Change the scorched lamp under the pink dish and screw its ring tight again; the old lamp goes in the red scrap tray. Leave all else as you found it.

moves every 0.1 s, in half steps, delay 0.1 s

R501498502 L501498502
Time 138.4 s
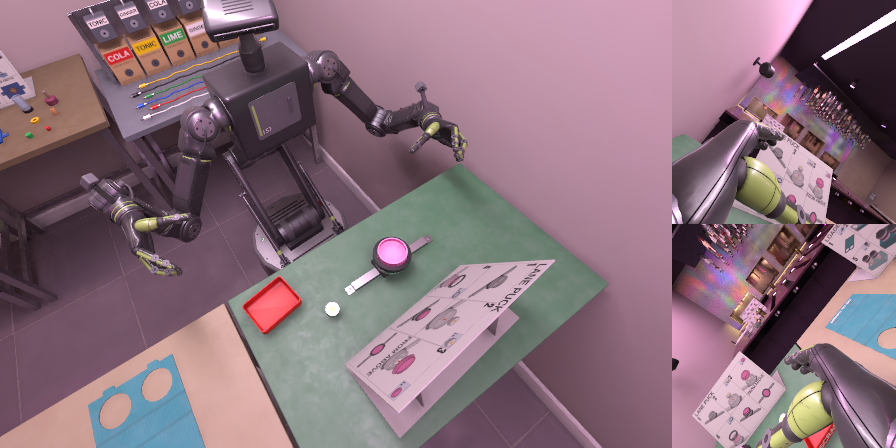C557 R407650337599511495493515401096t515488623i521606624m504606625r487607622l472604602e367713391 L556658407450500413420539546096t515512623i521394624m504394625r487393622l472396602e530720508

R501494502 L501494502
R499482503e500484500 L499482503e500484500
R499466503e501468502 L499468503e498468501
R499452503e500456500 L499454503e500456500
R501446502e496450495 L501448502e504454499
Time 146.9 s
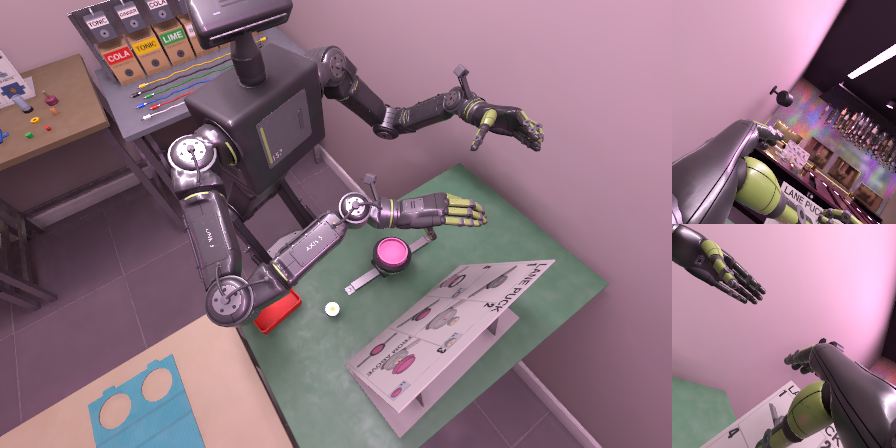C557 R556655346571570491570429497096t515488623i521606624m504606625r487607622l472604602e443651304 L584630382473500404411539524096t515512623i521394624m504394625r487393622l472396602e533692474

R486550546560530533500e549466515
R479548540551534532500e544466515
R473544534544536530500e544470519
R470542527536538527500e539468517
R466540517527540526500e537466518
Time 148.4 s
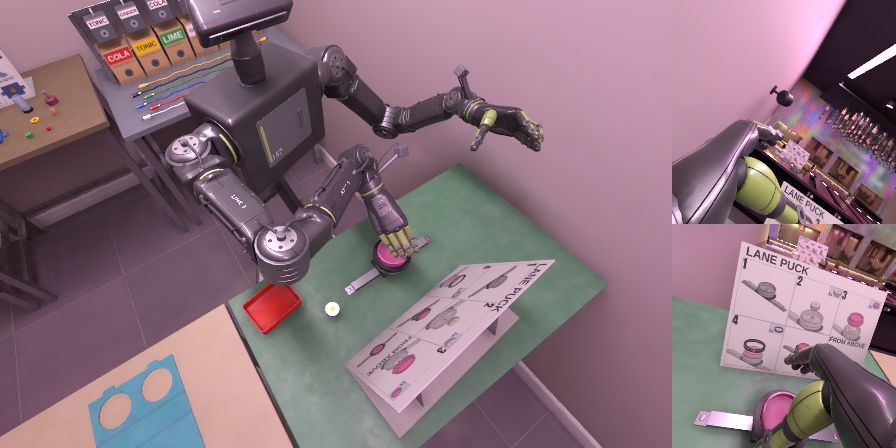C557 R532682358534594501530490405096t515488623i521606624m504606625r487607622l472604602e470628317 L584630382473500404411539525096t515512623i521394624m504394625r487393622l472396602e533691474

R480500493496514501500e507492508
R485494495496510501500e507490508
R490498495496508501500e507494506
R494498496
hold
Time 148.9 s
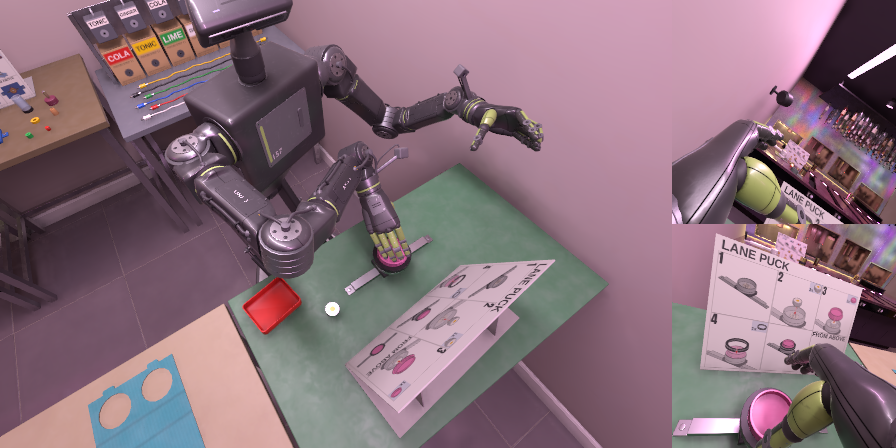C557 R529682356533594494520487403096t515488623i521606624m504606625r487607622l472604602e472626319 L584630382473500404411539524096t515512623i521394624m504394625r487393622l472396602e533691474

R496498500
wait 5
R496496500
hold
hold
hold
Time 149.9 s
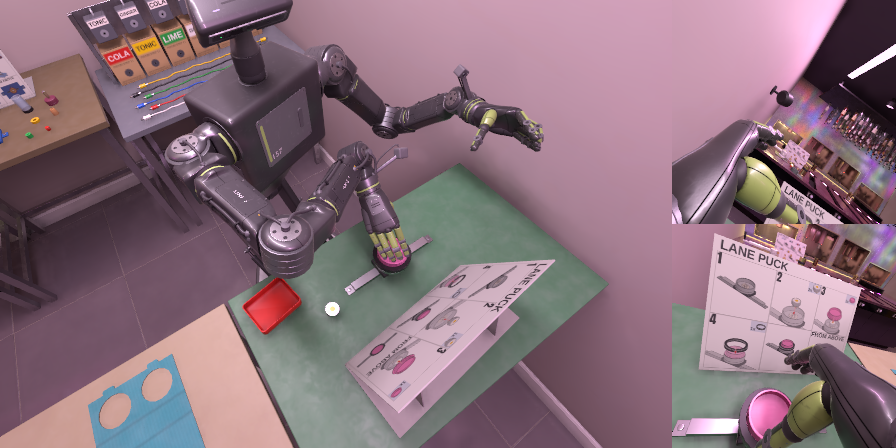C557 R528682356532594494520487403096t515488623i521606624m504606625r487607622l472604602e472626319 L584630382473500404411539524096t515512623i521394624m504394625r487393622l472396602e533691474

Rt500499499i500502499
Rt500492497i500509496m500505498r500502499
Rt498485492i500518489m500512493r500509495l499505497
Rt499481488i500520486m500520487r500516490l499511492
Rt500485488i500514489m500514489r500517488l498517485
Rt501491491i500509492m500509492r500510492l499513488
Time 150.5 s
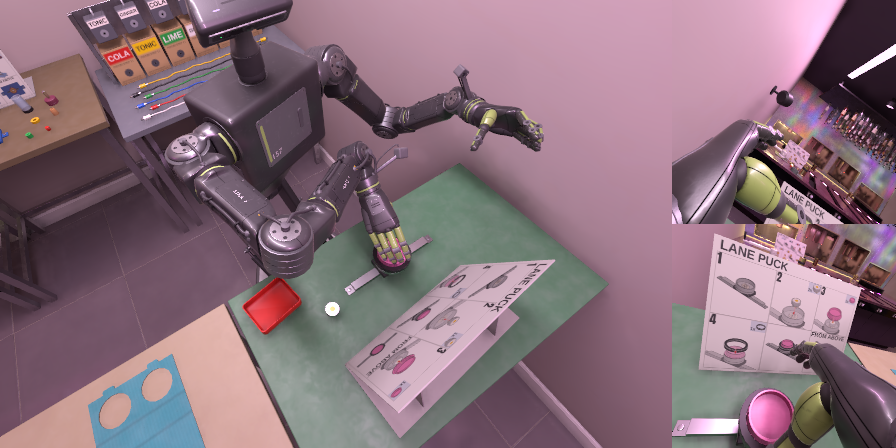C557 R528682356532594494520487403096t514471614i521624613m504623615r487619614l471613596e472626319 L584630382473500404411539524096t515512623i521394624m504394625r487393622l472396602e533691474

Rm500506495r500507493
Rt500498498r500505495l499504495
Rt500501500i500498501m501500500r500502499l500501499
R497502499501504502500t500508508i500486511m500487510r500489509l502490510
R497508499505508507500t500512509i500487510l502490510
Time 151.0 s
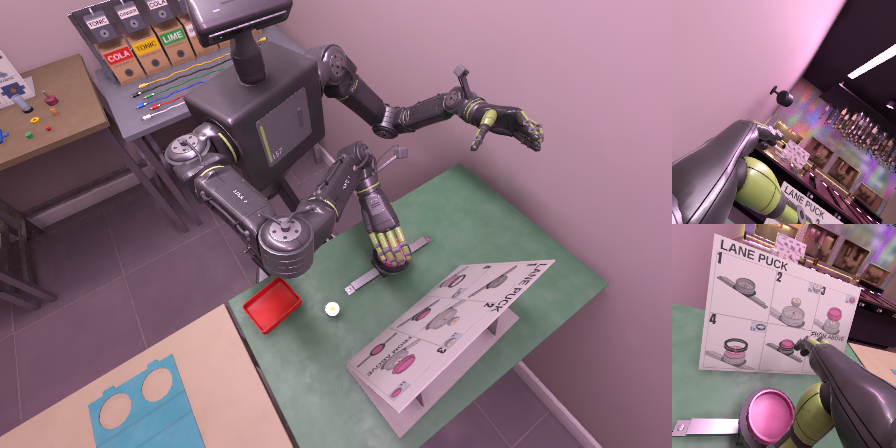C557 R528682356532594494519487403096t515465607i521628609m504629610r487629606l470623586e472626319 L584630382473500404411539524096t515512623i521394624m504394625r487393622l472396602e533691474

R499518498508514514500t500510508i500494505m500492506r500493506l501496504
R500528496510522520500i500498501m500500499r500496503l501498502e514510514
R502534495509526524500t500502500i500494502m500498500e523498525
R502534493508526525500t500496497i500497502m500498502e523494527
R500534496507526523500t500500499l500499501e524496529
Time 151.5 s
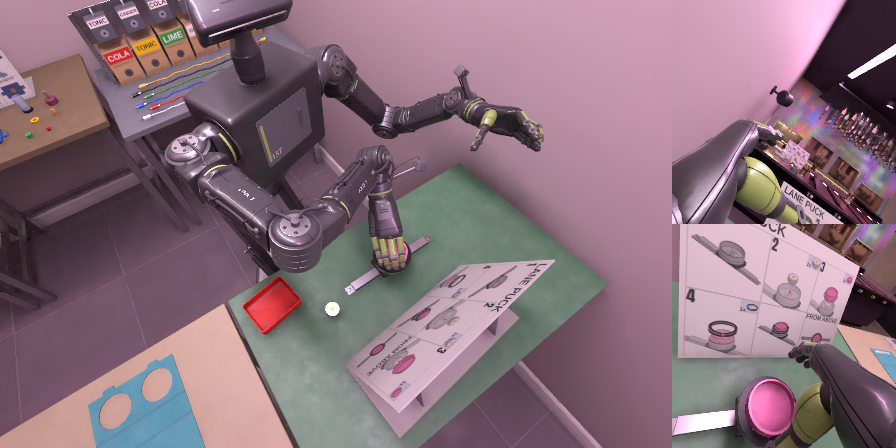C557 R528689355515599497503497400096t515477617i521614618m504617618r487617616l472614595e475627323 L584630382473500404411539524096t515512623i521394624m504394625r487393622l472396602e533691474

R500534496506524521500t500505503i500501500m500501500e521504526
R500536496504516516500t501516507i500492503m500496501
R499540496501508508500t500500501i500500499m500499501
R497534499t500496498i500502499m500500501
R496526500500502500500t500494497
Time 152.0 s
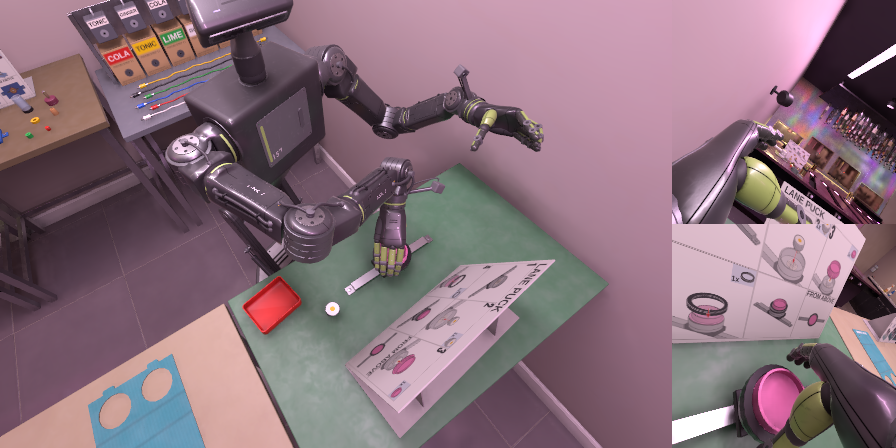C557 R528700354500600500487500401096t515482620i521612619m504615620r487617616l472613596e480630329 L584630382473500404411539524096t515512623i521394624m504394625r487393622l472396602e533691474

R496514501
Rm500500499
hold
R497498499
Rm500499500r500499501l500499501
Rt500510506i500489506m500489506r500488506l500489507
R497498499500498500500t500511506
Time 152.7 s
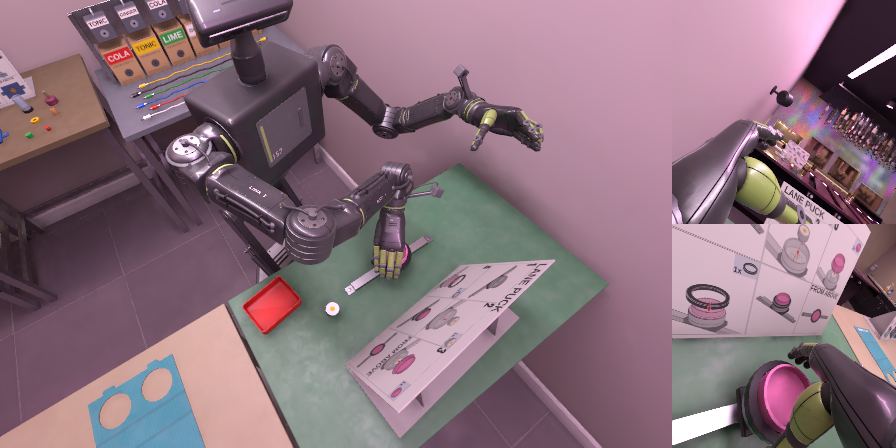C557 R528703355500600500487500401096t515479617i521615619m504616619r487616616l472613596e480633329 L584630382473500404411539524096t515512623i521394624m504394625r487393622l472396602e533691474

R497498499500496500500i500489505m500489504r500488503l500491506
Rt500511502i500490502m500489501r500493501l500494504
Rt500508502i500499500m500501500r500499500l500499501
R498498501500498500500t500523504i500494501m500498500
R498498501500480500500t500538504i499486503m500493501
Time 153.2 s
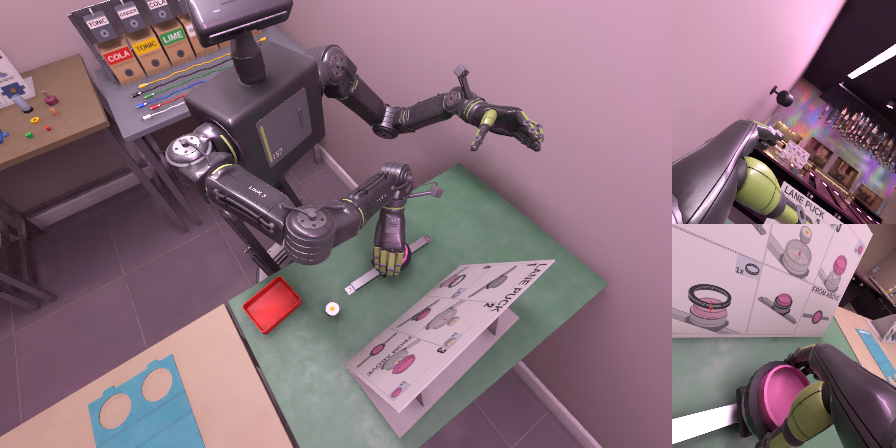C557 R528703354500600500489500401096t515488623i521603624m504603625r488601622l472600605e480633329 L584630382473500404411539524096t515512623i521394624m504394625r487393622l472396602e533691474

R496498500500454500500t500538503i499483504m500490501
R495498498500424500500t500542501i499476505m501482501r500495500l500497501e474470465
R495500498500400500500r500493500l500495502
R493502498500388500500i499475504r500494501e447460446
R494502500500384500500t499544500m501484500r501495501
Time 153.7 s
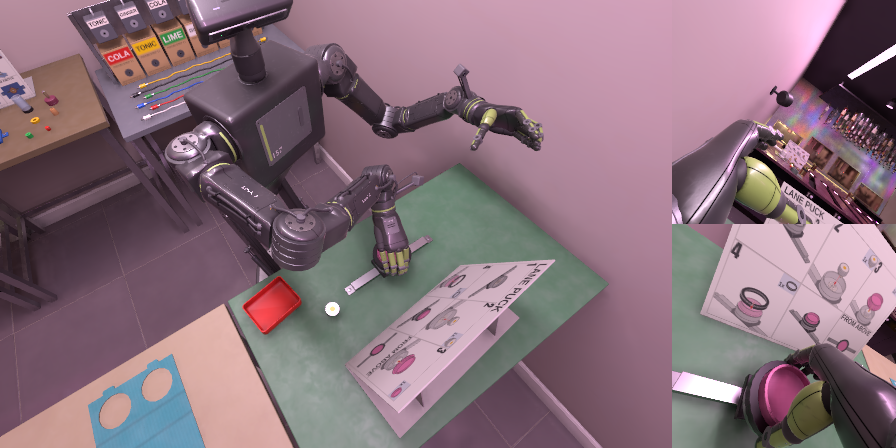C557 R529702355500600501540500408096t516491624i521603625m503604625r487600621l472598605e474627322 L583630382473500404411539524096t515512623i521394624m504394625r487393622l472396602e533691474

R492502501499382503500e428470442
R491502499501382502500e427470449
R490504497501388502500t497544501i499478503m501485500e439466464
R490504497501398502500e462454485
R490504497501412502500e494436511
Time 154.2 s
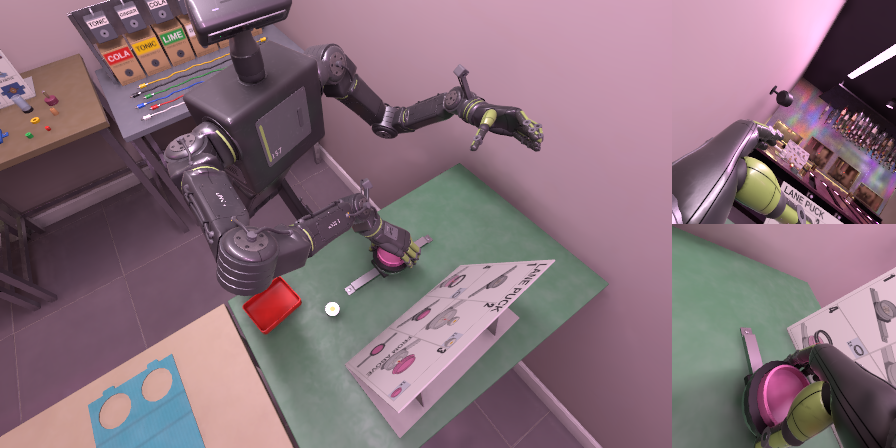C557 R528702356500600500600500492096t518491624i522602625m504603625r487599622l472597606e457618309 L583630382473500404411539524096t515512623i521394624m504394625r487393622l472396602e533691474

R494502496502444499500t495544501e508444521
R496502495500472500500
R496504495501484502500
R496504495501486502500
R496504495498486501500
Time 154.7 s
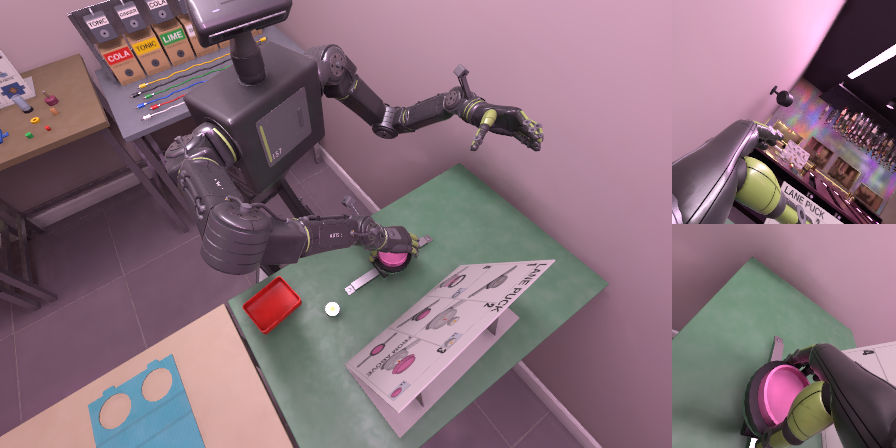C557 R527702356500600501592500538096t516491624i522602625m504603625r487600622l472597606e457605313 L584630382473500404411539524096t515512623i521394624m504394625r487393622l472396602e533691474

R496504495498486501500
R500502494497486499500e522474530
R504504494497488497500e494522485
R500504494500486500500e466566447
R495502493501484502500t494545501i498480503m501486501
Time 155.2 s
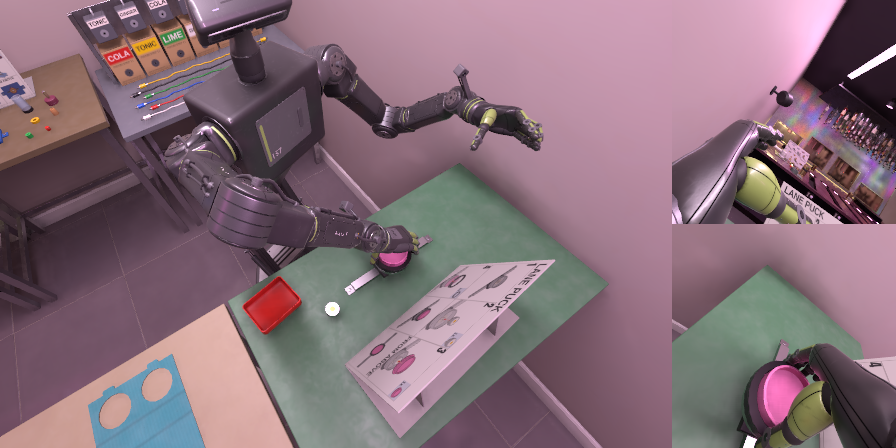C557 R527702356501600500587500549096t517490624i522601625m504602625r488599622l472597606e460601316 L583630383473500404411539524096t515512623i521394624m504394625r487393622l472396602e533691474

R496504495501482502500
R497504497500484500500
R497502497500486500500e483548479
R497502497500486500500
R499504496500484500500
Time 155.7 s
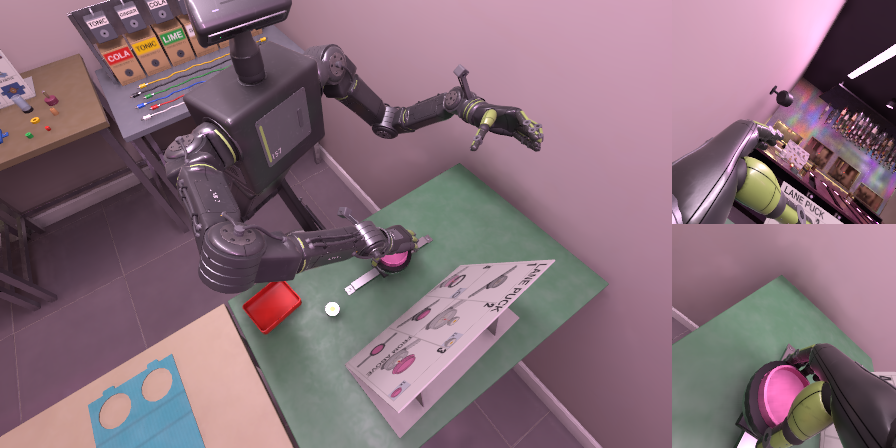C557 R526702356500600500579500561096t515491624i522602625m505603625r488600622l472597606e453614307 L583630382473500404411539524096t515512623i521394624m504394625r487393622l472396602e533691474

R499504496498482501500e489544487
R499502496498462501500e491580488
R499502496500436500500t498543501m501484501r501495501e493608494
R499502496500422500500e513604510
R500502494500408500500
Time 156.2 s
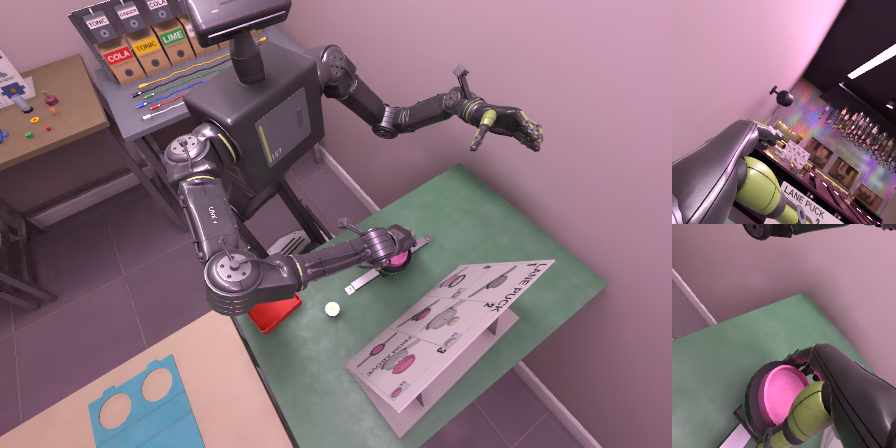C557 R526702355500600500556500583096t515491624i522602625m505604625r488600622l472597606e450632304 L583630382473500404411539525096t515512623i521394624m504394625r487393622l472396602e533691474

R500502494500392500500
R502502495498384501500
R502502495498384501500e595500574
R503502497498384501500
R503500497498386501500e582486584
